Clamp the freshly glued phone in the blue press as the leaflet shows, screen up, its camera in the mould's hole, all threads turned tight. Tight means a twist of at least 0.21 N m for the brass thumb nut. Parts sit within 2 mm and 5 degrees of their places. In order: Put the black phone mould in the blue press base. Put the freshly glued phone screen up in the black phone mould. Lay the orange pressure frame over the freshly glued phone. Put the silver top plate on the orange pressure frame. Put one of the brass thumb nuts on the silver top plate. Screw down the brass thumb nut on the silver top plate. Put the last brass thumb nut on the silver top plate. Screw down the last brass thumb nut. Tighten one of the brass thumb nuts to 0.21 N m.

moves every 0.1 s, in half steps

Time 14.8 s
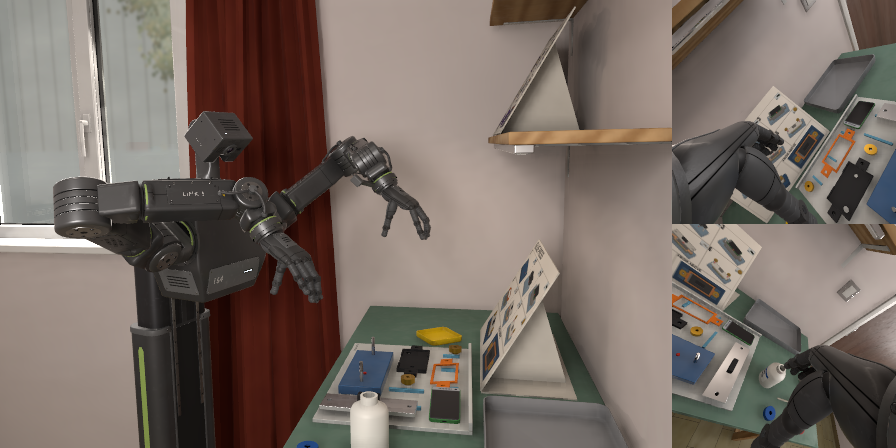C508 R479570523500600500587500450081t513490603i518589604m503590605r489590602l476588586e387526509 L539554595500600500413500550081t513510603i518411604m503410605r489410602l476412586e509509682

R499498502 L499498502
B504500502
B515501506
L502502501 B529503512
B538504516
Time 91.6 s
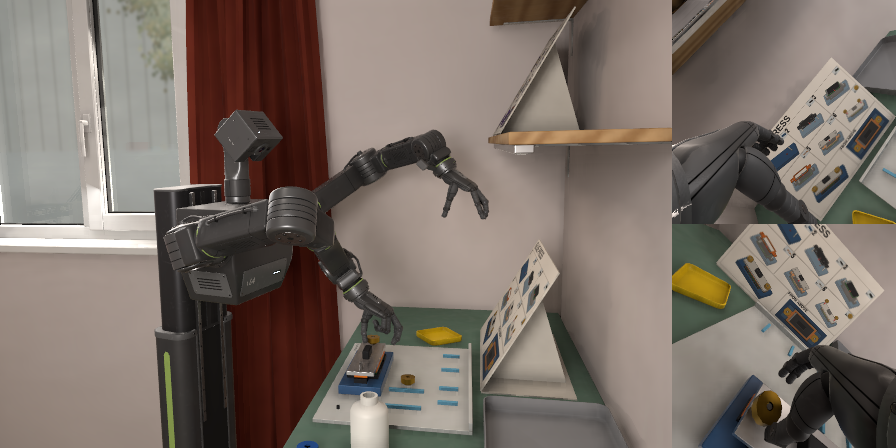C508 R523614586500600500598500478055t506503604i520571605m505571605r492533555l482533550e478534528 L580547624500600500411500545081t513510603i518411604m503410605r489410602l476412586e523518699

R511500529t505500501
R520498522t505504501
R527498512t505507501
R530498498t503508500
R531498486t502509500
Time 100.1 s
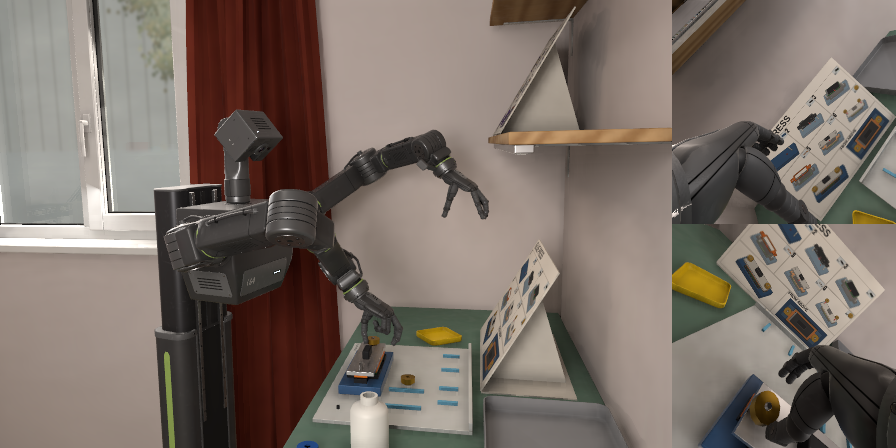C508 R523615586500600500598500478054t506505604i520571605m505571605r492533555l482533550e478535527 L580547624500600500411500545081t513510603i518411604m503410605r489410602l476412586e523518699

R503500533t506498501
R486500516499500497500t505503501
R465500498499500496500t504505501
R461500490
hold
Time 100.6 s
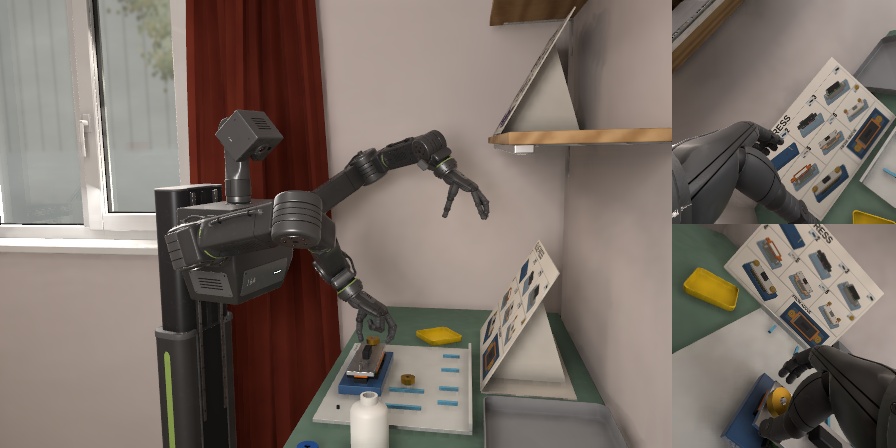C508 R520615589502600499598498478052t513506605i520571605m505571605r492533555l482533550e479536529 L581547624500600500411500545081t513510603i518411604m503410605r489410602l476412586e523518699

R491498497
Rt500501500
hold
R498496499
R500482494e493480502
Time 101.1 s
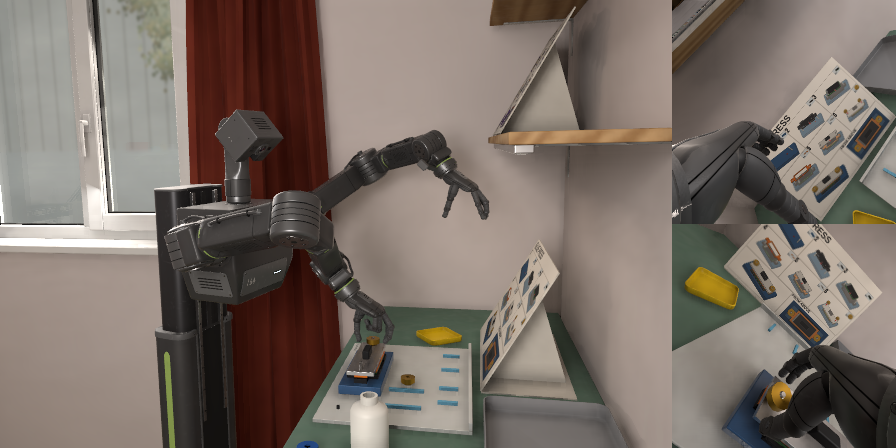C508 R519615588502600499598498478051t513507605i520571605m505571605r492533555l482533550e479536528 L581547624500600500411500545081t513510603i518411604m503410605r489410602l476412586e523518699

R505468487e485472495
R515462469
R526466448
R539478423499500502500
R548490405
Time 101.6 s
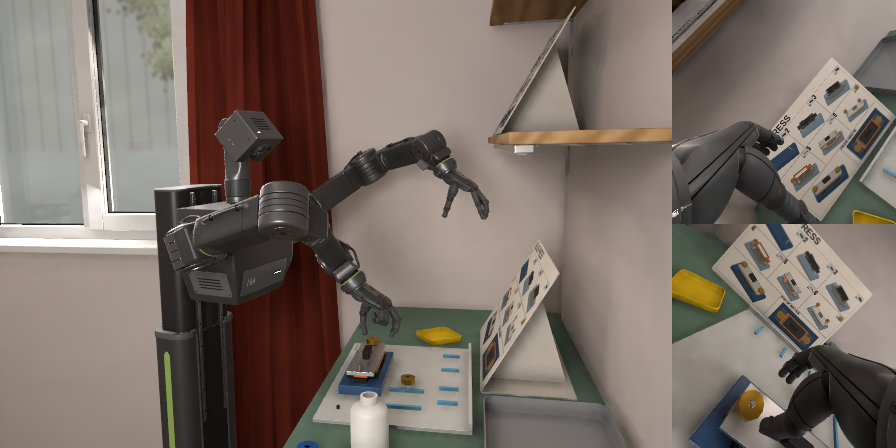C508 R523608581501600499598499478051t513507605i520571605m505571605r492533555l482533550e473531523 L580547624500600500411500545081t513510603i518411604m503410605r489410602l476412586e523518699

R552498398e456504452
R552506398500500500500e463508461
R547518411e475516470
R538532426500500500500e487526478
R523544453e498532487
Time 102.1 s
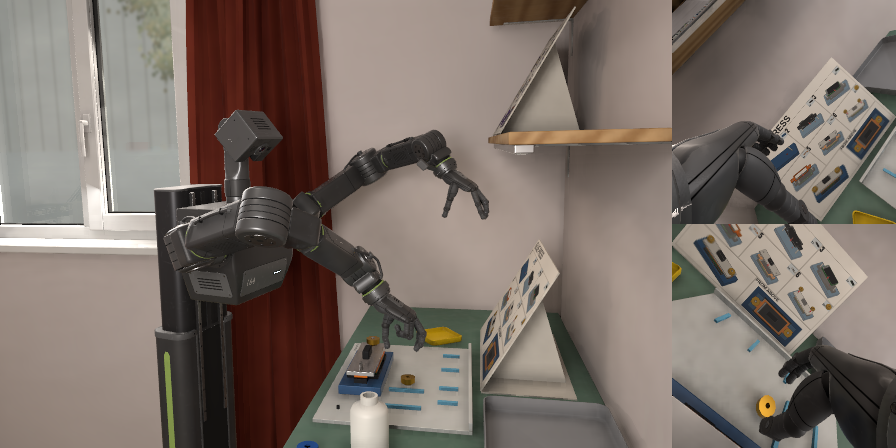C508 R535611560500600500598500478051t513507605i520571605m505571605r492533555l482533550e466533515 L580547624500600500411500545081t513510603i518411604m503410605r489410602l476412586e523518699

R512546473e507532494
R504534489
hold
hold
hold
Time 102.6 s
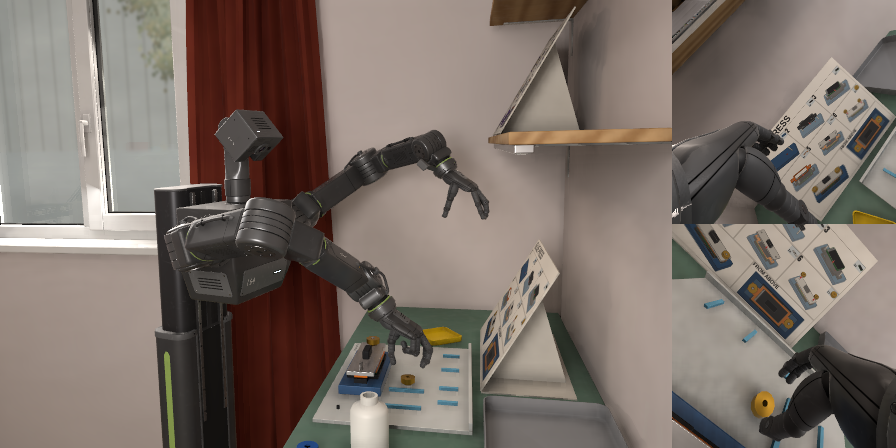C508 R536618557500600500598500478051t513507605i520571605m505571605r492533555l482533550e466537514 L580547624500600500411500545081t513510603i518411604m503410605r489410602l476412586e523518699

hold
R496512499
R496526499t500505500i500497500m500497500
R496538499t500501500i500498500m500498500
R496540501t500502500i500498500
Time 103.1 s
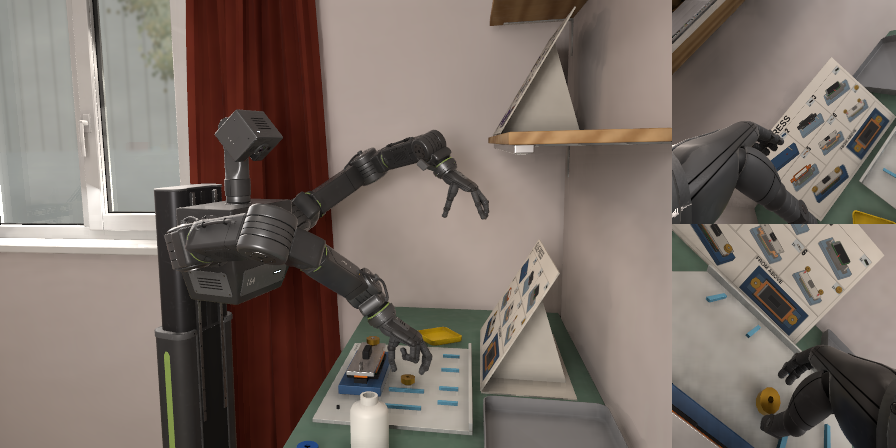C508 R536622557500600499598500478047t513510605i520569605m505569605r492533555l482533550e467540514 L580547624500600500411500545081t513510603i518411604m503410605r489410602l476412586e523518699

R498536499t500509499i500495500m500495499r500501499l500500499
R498530499t500501500i500499500m500499500r500501500l501500500
Rr500500501l500500501
R497508501l500500501
hold
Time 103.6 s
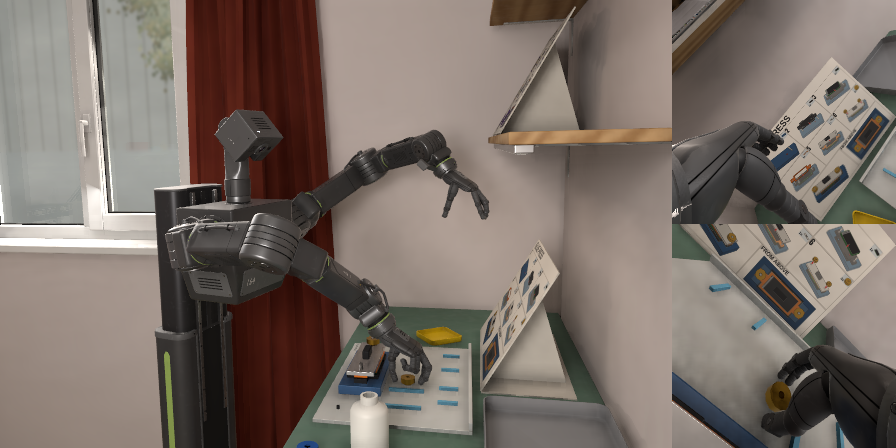C508 R536627557500600499598500478044t513511605i520568605m505568605r492534556l482533551e468545514 L580547623500600500411500545081t513510603i518411604m503410605r489410602l476412586e523518699

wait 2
Rt500503500i500497500m500497500
Rt500506500i500495500m500495500
Ri500495500m500495500
Rt500505500i500495500m500495500
Rt500505500i500495500m500495500
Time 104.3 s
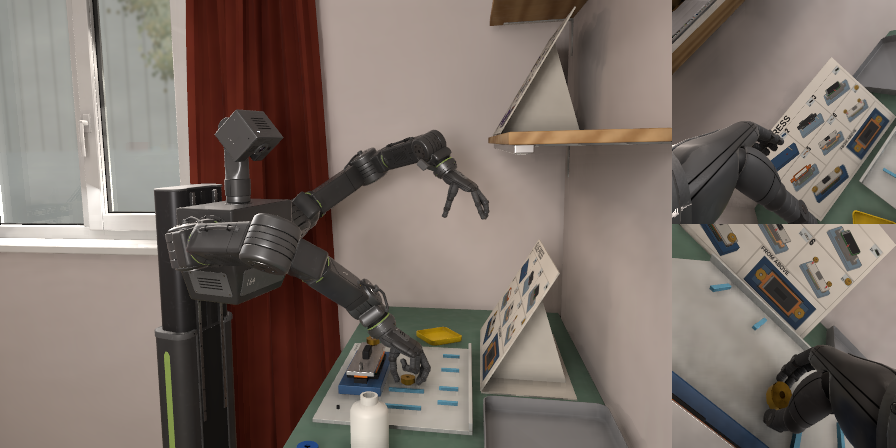C508 R536627557500600499598500478033t513516605i520562605m505562605r492534556l482533551e468545514 L580547624500600500411500545081t513510603i518411604m503410605r489410602l476412586e523518699

Rt500505500i500495500m500495500
Rt500505500i500495500m500495500
Rt500500499i500495500m500495500
Rt500504499i500499500m500498500
Rt501512497i499497499m500496498r500500498l500500498
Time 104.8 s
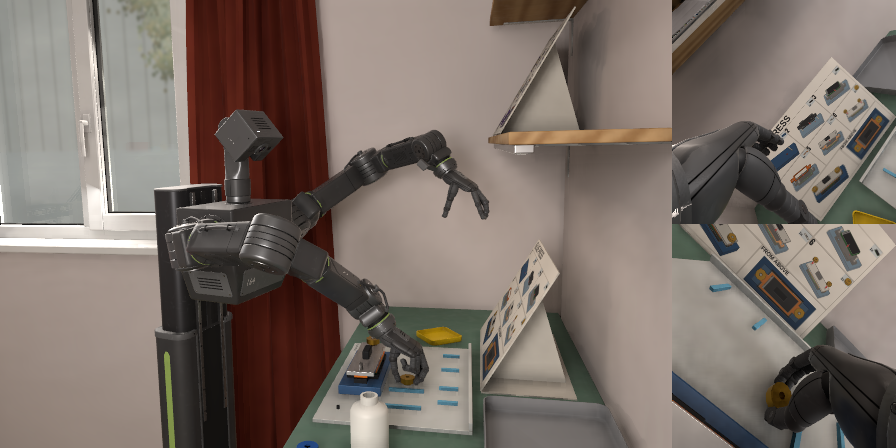C508 R536627557500600499598500478026t513518605i520556606m505557606r492534556l482533551e468545514 L581547624500600500411500545081t513510603i518411604m503410605r489410602l476412586e523518699

Rt501520495i499494498m500494497
Rt501520494i499492497m500492496r500500497l501500498
Ri499491498m500490497l501500498
Rt502518495i499491498r500500498
Rr500500498l500500498
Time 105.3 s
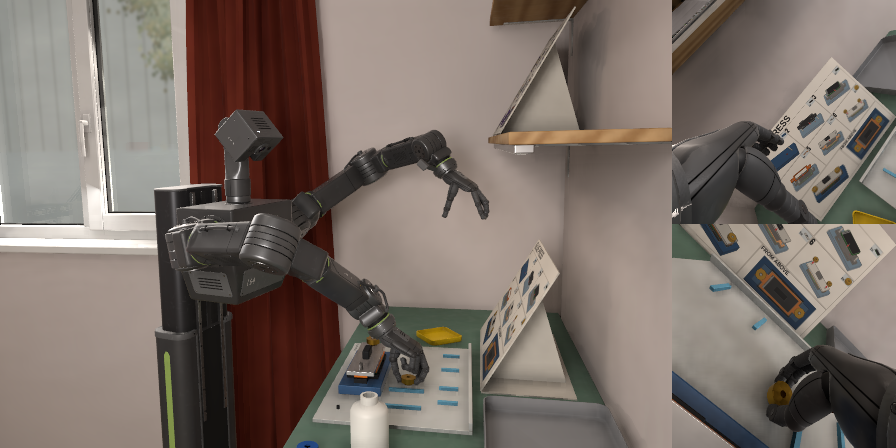C508 R536627557500600499598500478023t513521604i520557605m506558606r492534552l483533547e468545514 L581547623500600500411500545081t513510603i518411604m503410605r489410602l476412586e523518699

Rm499490496r500500498l500500498
R498498499
Rr500500498l500500498
hold
hold
R496496499r499501498l500501499
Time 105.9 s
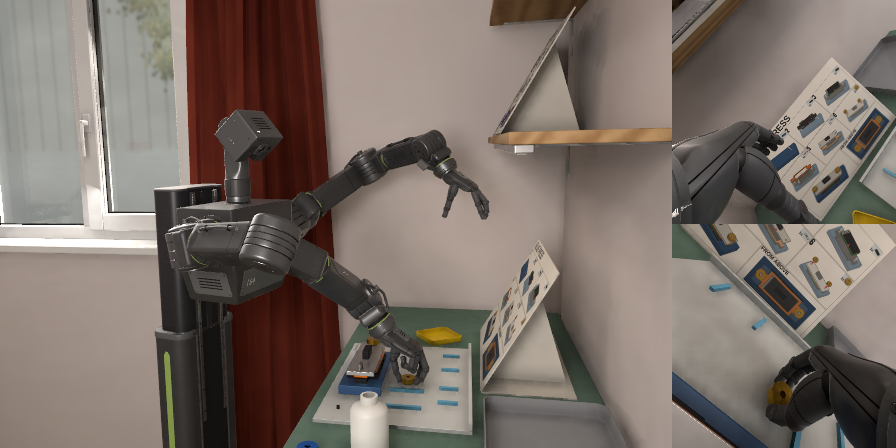C508 R536627557500600499598500478023t513521604i520556605m505557605r492533549l482533544e468545514 L581547624500600500411500545081t513510603i518411604m503410605r489410602l476412586e523518699

R496490499
R498480499e497484501
R498468499e497474503
R497456501
R497440501t501518495r500501499l500501499
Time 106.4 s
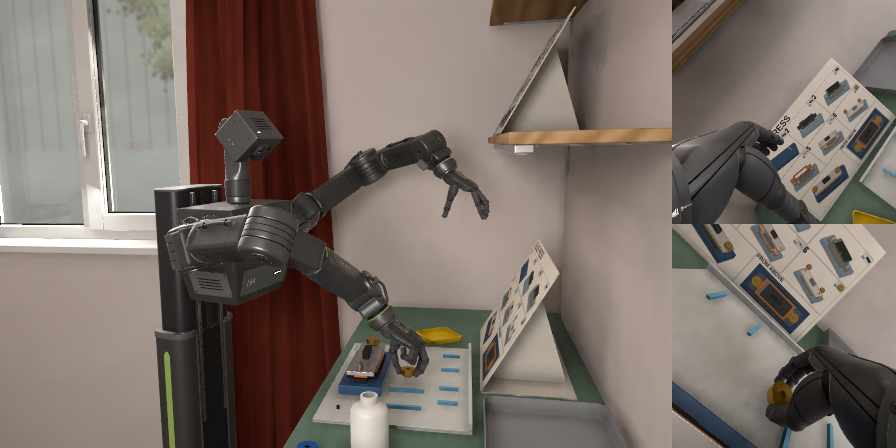C508 R536621557500600499598499478023t513521604i520556605m505557605r491534548l482534544e467541514 L581547624500600500411500545081t513510603i518411604m503410605r489410602l476412586e523518699

R494426500
R477416494e464444489
R454416487e446444478
R425436477e428456465
R402464471e416476456
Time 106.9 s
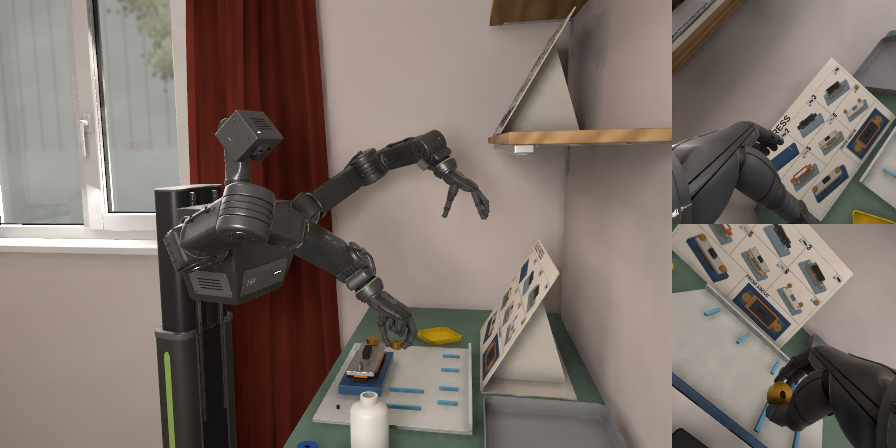C508 R528606554501600499598499478023t513521604i520556605m505557605r492535547l482535543e458530510 L581547624500600500411500545081t513510603i518411604m503410605r489410602l476412586e523518699

R397488469e415494454
R405502474501498503500e421516454
R427514480e438536460
R450524486
R471522492
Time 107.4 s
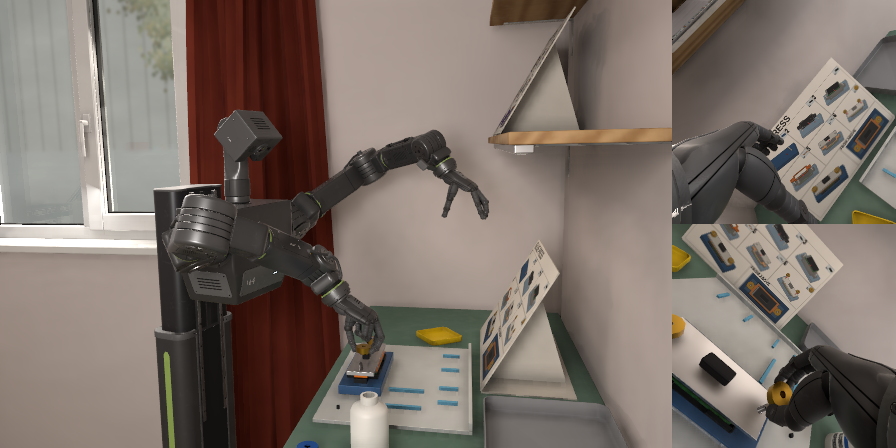C508 R511607549500600500598500479023t513521604i520556605m505557605r492535547l482535543e443534501 L580547623500600500411500545081t513510603i518411604m503410605r489410602l476412586e523518699

hold
hold
hold
R497498501
hold
hold
hold
R499498502
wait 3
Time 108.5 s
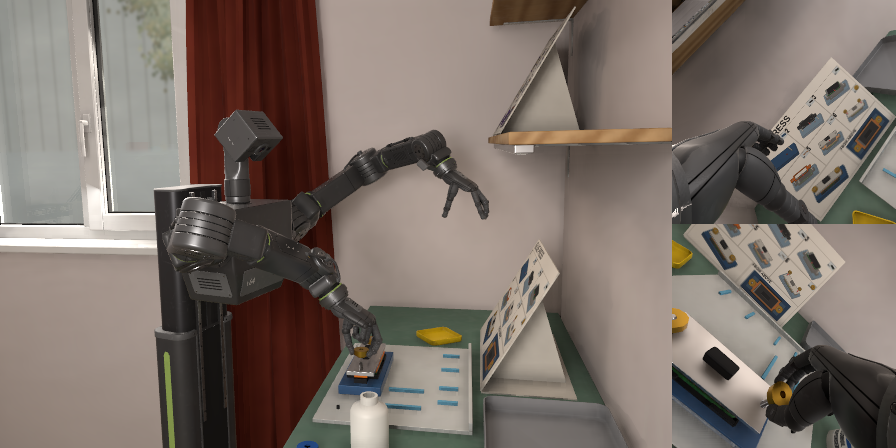C508 R511608549500600500598500479023t513521604i520556605m505557605r492535547l482535543e442535501 L580547623500600500411500545081t513510603i518411604m503410605r489410602l476412586e523518699

R497502501501502498500
R496506501
R496508501501502498500
R496508501
R497506501
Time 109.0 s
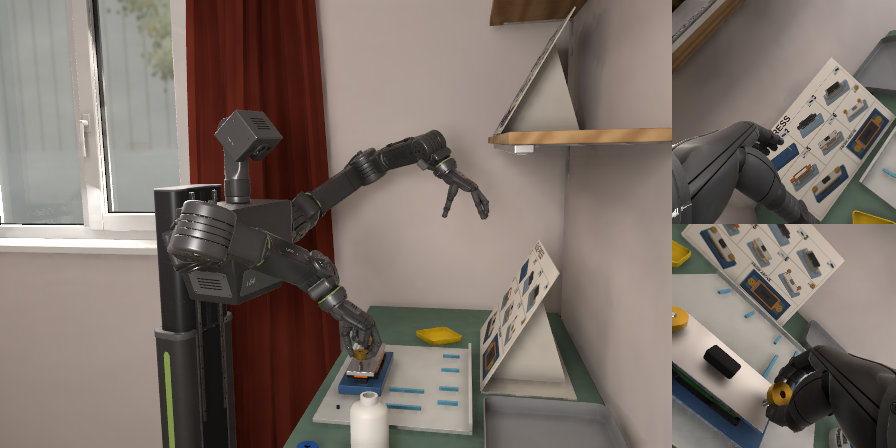C508 R511610549501600500598499478023t513521604i520556605m505557605r492535547l482535543e442536500 L580547623500600500411500545081t513510603i518411604m503410605r489410602l476412586e523518699

hold
hold
hold
R498502499
R498506499501502498500
R498508499
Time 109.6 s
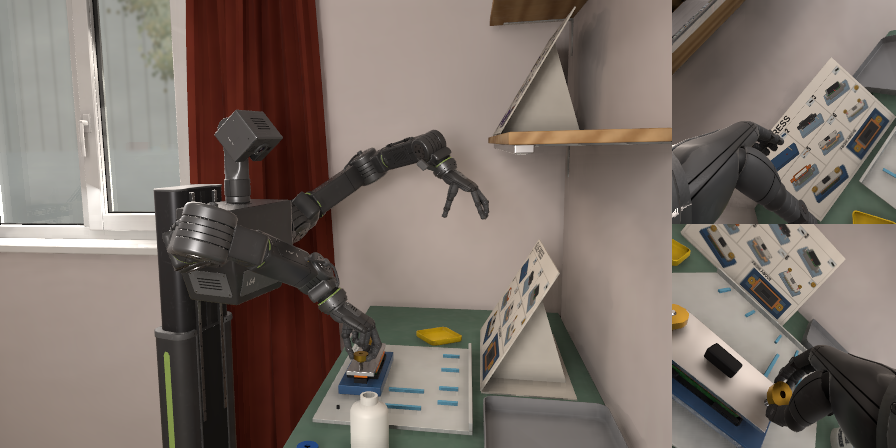C508 R511611549501600501597499478023t513521604i520556605m505557605r492535547l482535543e442537500 L580547623500600500411500545081t513510603i518411604m503410605r489410602l476412586e523518699

R498508499
hold
Rt500518495i498491497m501491497r500501500
hold
hold
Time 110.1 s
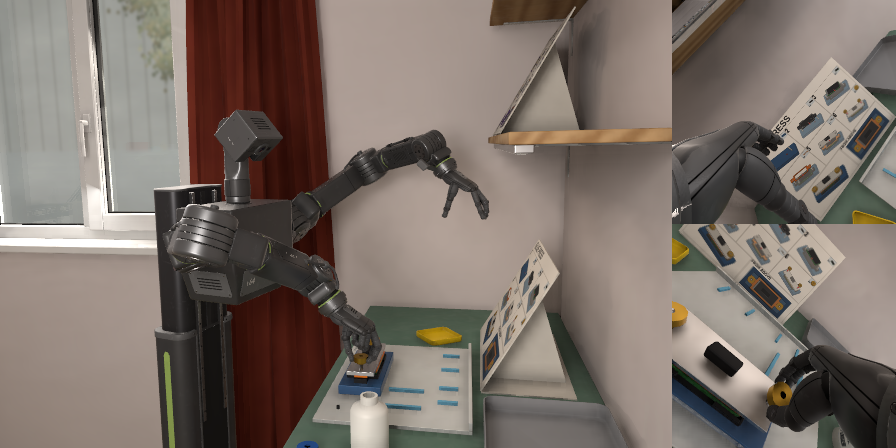C508 R511612549502600501597499477023t512521604i520556605m506557605r492536547l482535543e443538500 L580547623500600500411500545081t513510603i518411604m503410605r489410602l476412586e523518699

R497504501
R497508501
R497512501t503518495
R498512499
hold
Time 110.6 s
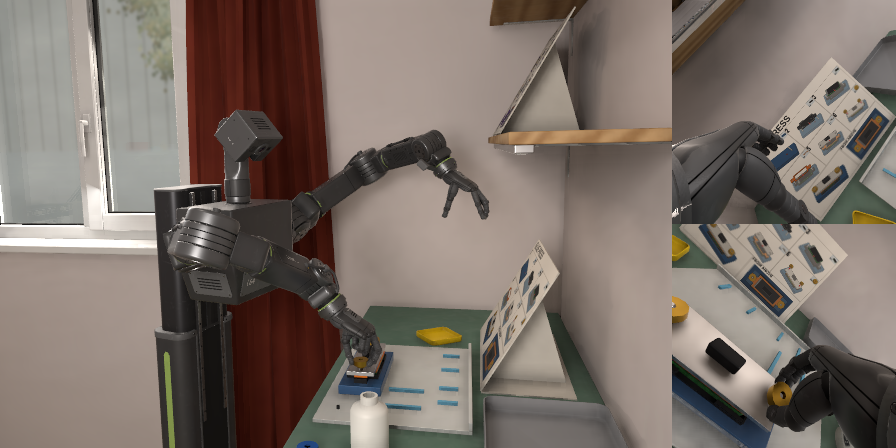C508 R511614549502600501597499477023t512521604i520556605m506557605r492536547l482535543e443539500 L580547623500600500411500545081t513510603i518411604m503410605r489410602l476412586e523518699

hold
R497500501
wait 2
Rt501509498i499496499m499495498
Rt500499500i500499500m500499500
Ri500501500m500501500
Rt500499500i500501500m501501500
Rt500498500i500502500m500502500
Rt500497500i500503500m500503500
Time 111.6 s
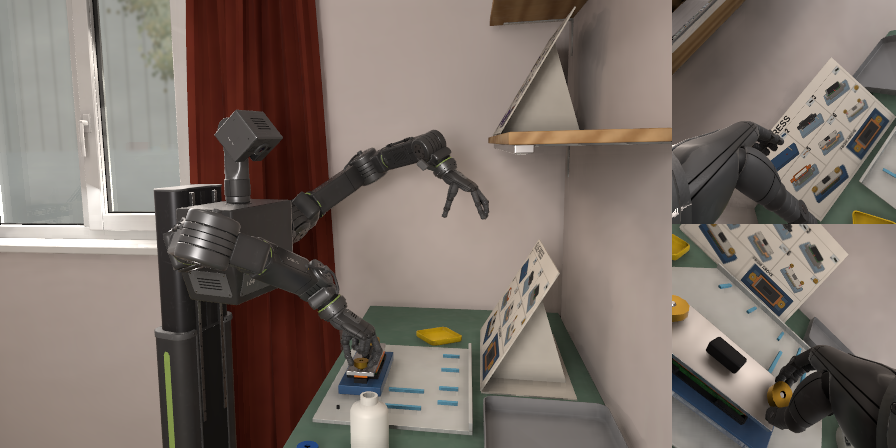C508 R511614549502600501597499477029t512518605i520559605m506560606r492536547l482535543e443540500 L580547623500600500411500545081t513510603i518411604m503410605r489410602l476412586e523518699

Rt500492500i500509500m500508500r500500502l500499503
Rt501489500i500512500m500511500r500499503
Ri500509500r500498506l500499505
Rm499504500
Rt500499500r500500503
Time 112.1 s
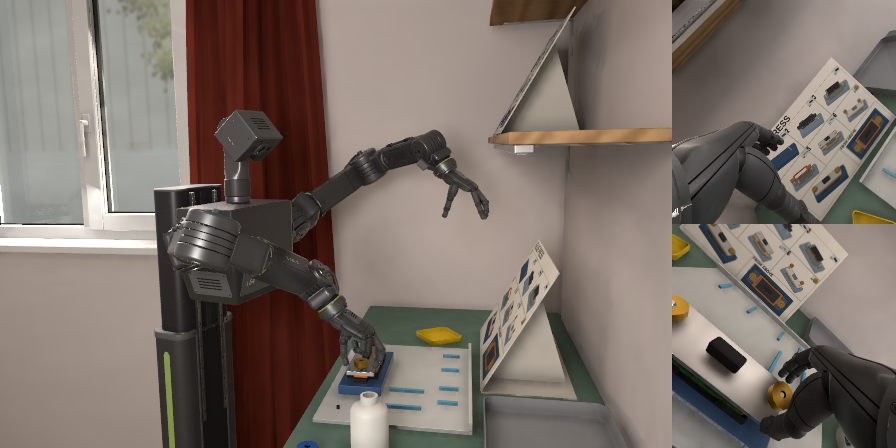C508 R511614549502600501597499477051t513507605i520571605m505571606r492534553l481534548e443540500 L580547623500600500411500545081t513510603i518411604m503410605r489410602l476412586e523518699

Rr500500502l500500501
Rr500500502
Rl501500501
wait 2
R519498505499500502500l500499501
R541500511499500504500
R550500514
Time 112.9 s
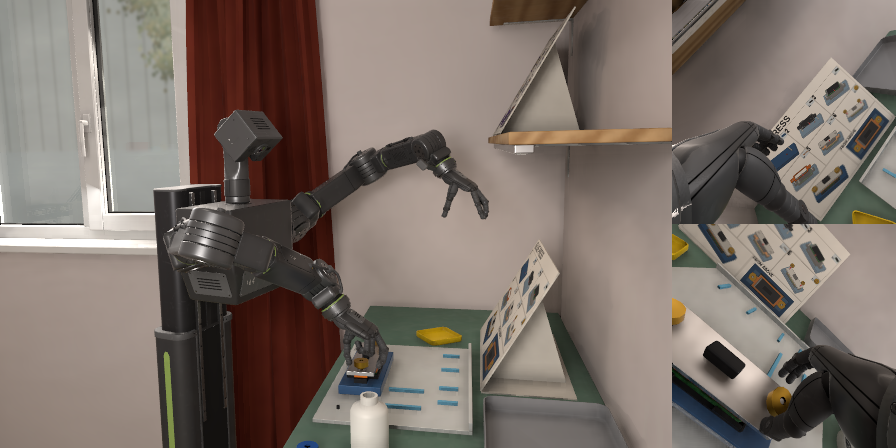C508 R513614550500600500597500477051t513508605i520571605m505571606r492534555l482533550e446539501 L580547623500600500411500545081t513510603i518411604m503410605r489410602l476412586e523518699

R545498510e541488521
R537498499
R531498486t500506500
R522498474t498508500
R512498466t496509500
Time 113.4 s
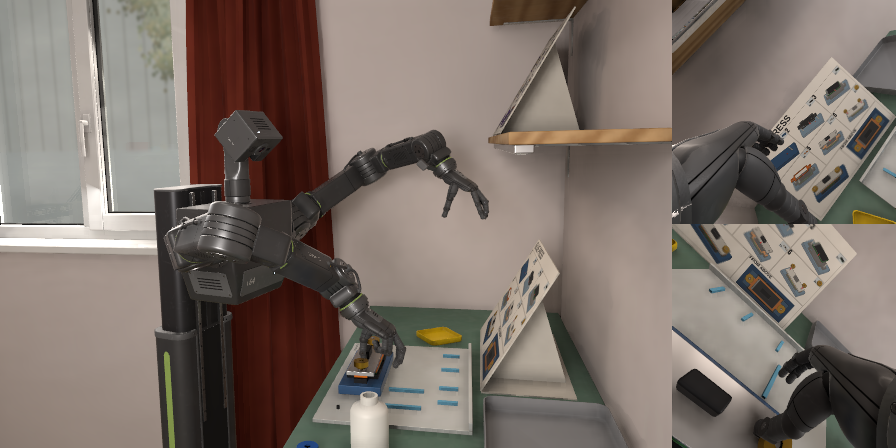C508 R522614550499600500597501477054t518504604i520571605m505571606r492534555l482533550e452538504 L580547624500600500411500545081t513510603i518411604m503410605r489410602l476412586e523518699

R497500463t493507500
R484500462t491503500
R470500472t490499500e463514480
R461500484t491495500e463526480
R460500500t494492500
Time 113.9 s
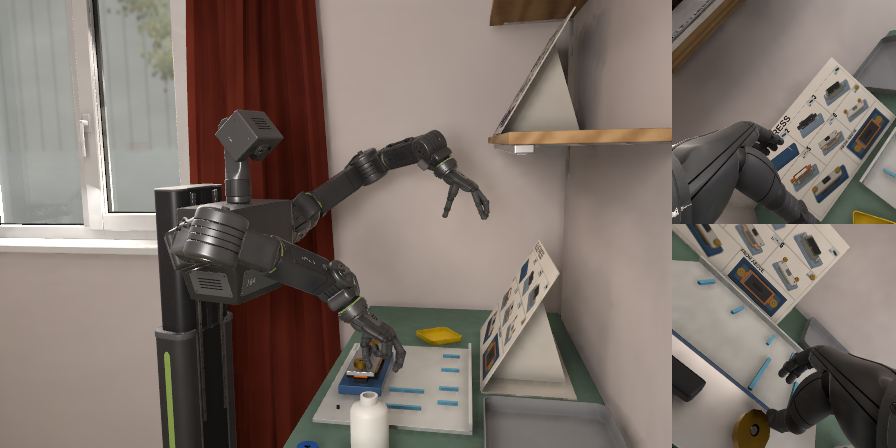C508 R520614543500600500597500477042t510517604i520571605m505571606r492534555l482533550e446540501 L581547623500600500411500545081t513510603i518411604m503410605r489410602l476412586e523518699

R463502514t498489500
R471500526t501489500
R484500532t504491500
R498498533t506495500
R512500532t506498500
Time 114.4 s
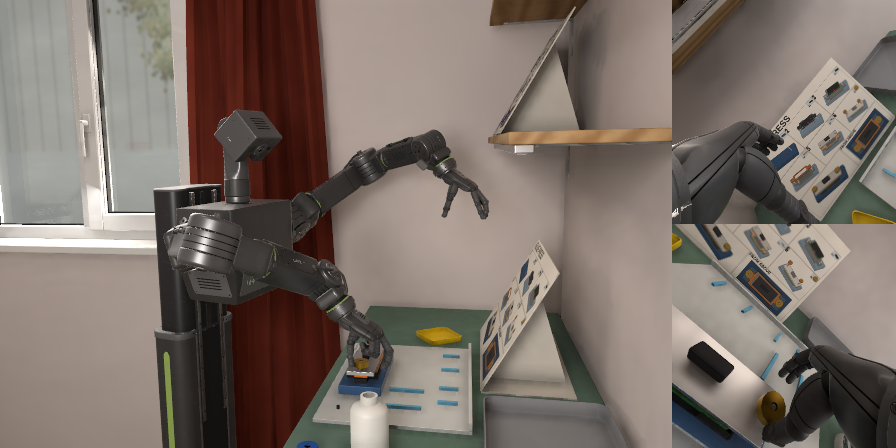C508 R515614548500600500597500477056t508503604i520571605m505571606r492534555l482533550e445542500 L580547623500600500411500545081t513510603i518411604m503410605r489410602l476412586e523518699

R523500523t505501500
R531500515t504503500
R532498499t503504500
R530498488t502506500
R522498474t499507500e501496503
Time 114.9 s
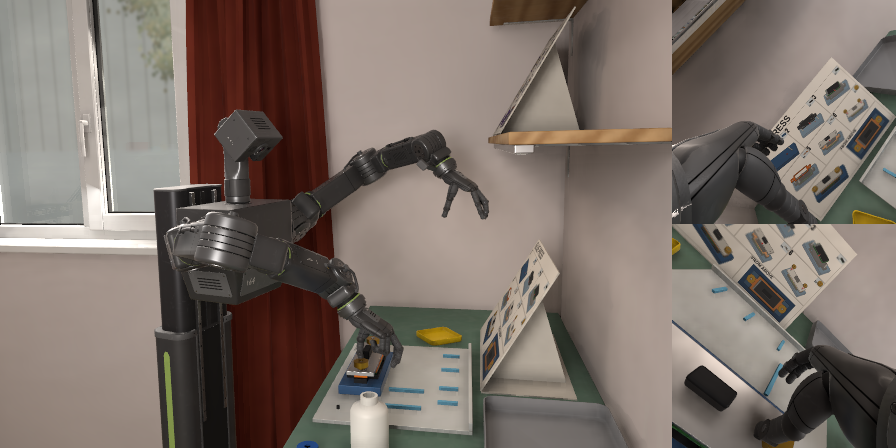C508 R521614550499600500597501477056t517502604i520571605m505571606r492534555l482533550e451542503 L580547624500600500411500545081t513510603i518411604m503410605r489410602l476412586e523518699

R512498466t497507500e489494496
R497498463t494507500
R483500464
R470500472t491500500
R462502482t490495500
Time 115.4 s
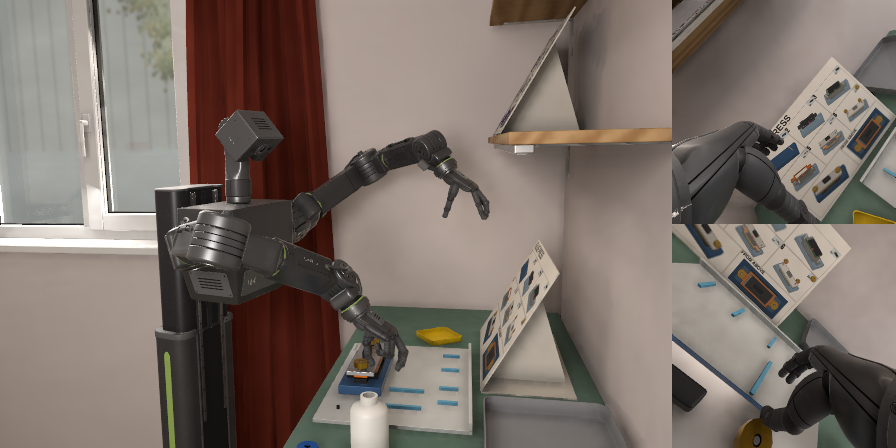C508 R521614544500600500597500477041t517517604i520571605m505571606r492534555l482533550e447541501 L581547624500600500411500545081t513510603i518411604m503410605r489410602l476412586e523518699

R458502498t491491501
R461502513t494488501
R471500526t499487501
R483500534t503489500
R498500535t506492500
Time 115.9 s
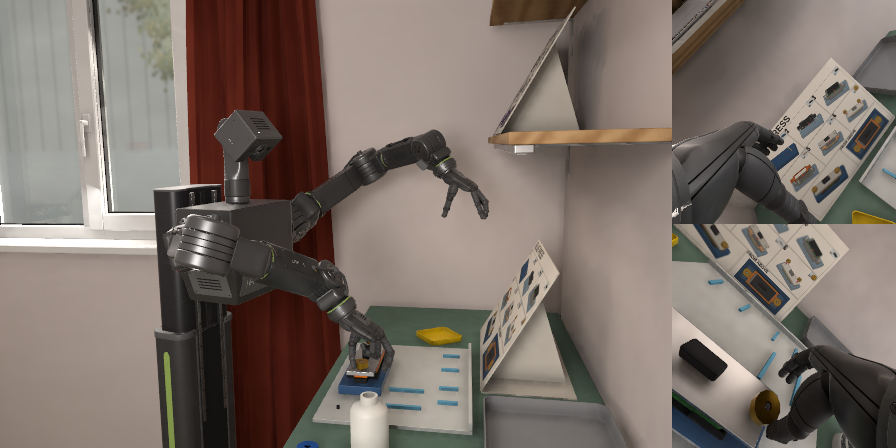C508 R515614546500600500597500477053t506505604i520571605m505571606r492534555l482533550e444542500 L580547623500600500411500545081t513510603i518411604m503410605r489410602l476412586e523518699

R511500534t506496500e537494516
R523500523t506500500
R529498513t504502500
R530498498t503504500
R528498487t501506500
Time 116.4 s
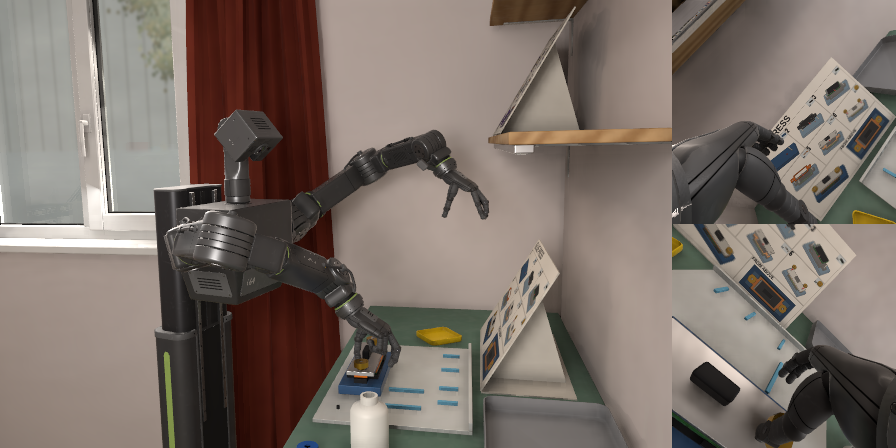C508 R519614551500600500597500477057t515501604i520571605m505571606r492534555l482533550e451541503 L580547624500600500411500545081t513510603i518411604m503410605r489410602l476412586e523518699

R522500476t499506500
R512500466t497507500
R497500463t494507501
R484500462t492506501
R470500472t491501500
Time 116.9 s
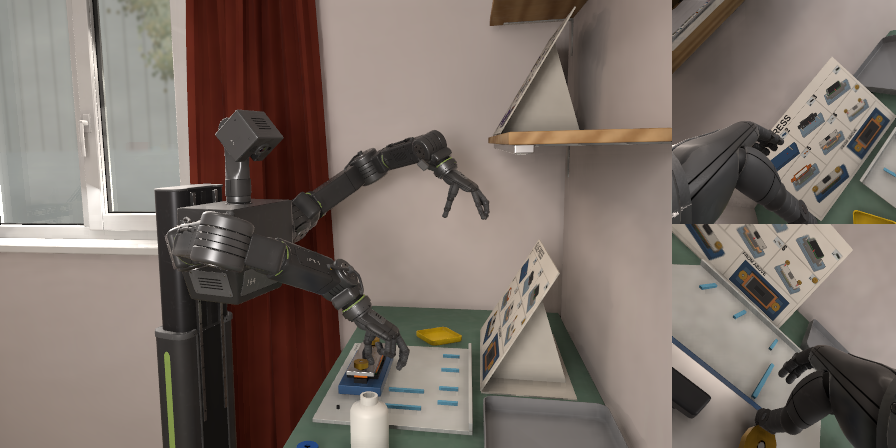C508 R522614545500600500597500477045t520514605i520571605m505571606r492534555l482533550e448542501 L581547624500600500411500545081t513510603i518411604m503410605r489410602l476412586e523518699

R461502484t489496500
R458502498t490491500e476498491
R461502513t493488500
R471500526t498487500
R483500534t502489500
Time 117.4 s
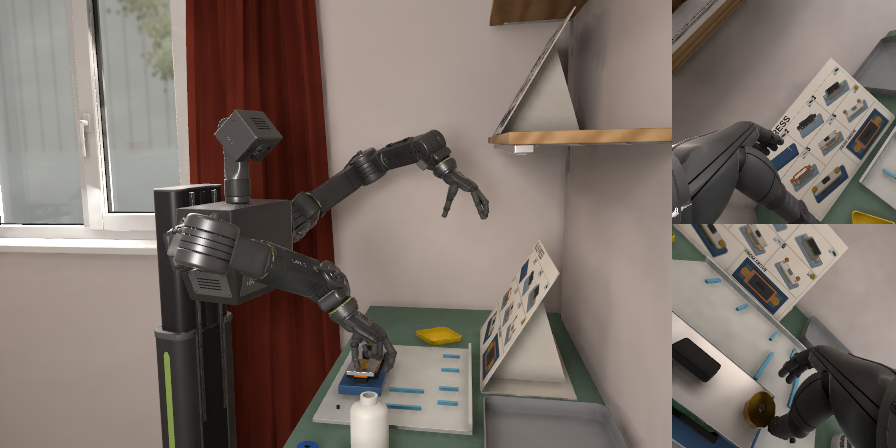C508 R515614545500600500597500477048t505510604i520571605m505571606r492534555l482533550e443542499 L580547623500600500411500545081t513510603i518411604m503410605r489410602l476412586e523518699

R498498535t505492500
R511498534t506496500
R523498523t506500500
R529500513t505502500
R532500499t504504500
